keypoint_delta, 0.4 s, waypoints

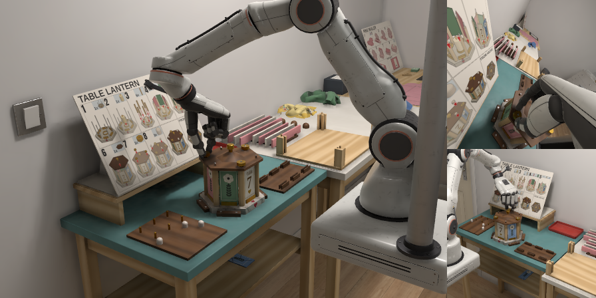R -70 550 1459, 1 100 -1, 74 0 67, 5, tips 15 48 176, 28 85 178, 10 63 98, -14 59 88, -31 58 79. Base. Camera 720, -1 35 94, 100 3 0

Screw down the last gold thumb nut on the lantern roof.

R499501500498499496504499503t507496500i494503500m500500500r500500500l501500499 B500500500
